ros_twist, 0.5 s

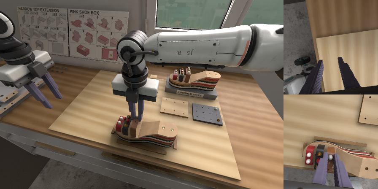R 406 82 110, 0 0 -100, -6 -100 0, 15. L 387 399 151, 0 0 -100, 100 -6 0, 40. Base. Camera 150 15 480, 70 13 -70, 19 -98 0

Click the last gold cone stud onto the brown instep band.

right_twist: {linear: {x: 0.029, y: -0.100, z: 0.036}, angular: {x: 0.00, y: 0.00, z: 0.00}}
right_gripper: {position: 0.015}
left_twist: {linear: {x: 0.000, y: 0.000, z: 0.000}, angular: {x: 0.00, y: 0.00, z: 0.00}}
left_gripper: {position: 0.040}
cmd_vel: {linear: {x: 0.000, y: 0.000}, angular: {z: 0.000}}
